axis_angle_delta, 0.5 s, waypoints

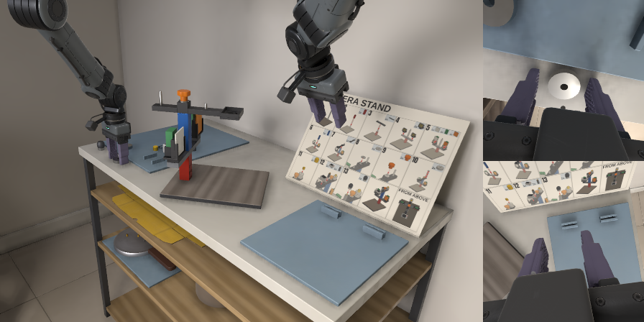R 350 -311 277, 53 0 -85, 0 -100 0, 43. L 158 348 14, 0 0 -100, 4 -100 0, 58. Base. Camera -359 -756 511, 65 65 -39, 72 -69 4

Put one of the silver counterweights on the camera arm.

right position: 0.0 0.0 0.0
left position: 0.0 0.0 0.0; gripper: 0.0
base: 0.0 0.0 0.0
